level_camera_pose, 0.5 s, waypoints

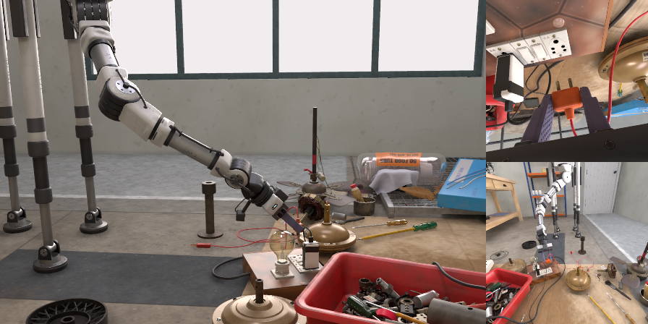R 137 480 1407, 69 71 15, -22 1 97, 35. Camera 627, 0 21 98, 100 2 0
R534620602569571515478501597035

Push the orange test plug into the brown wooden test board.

R534629602569571515478501598025
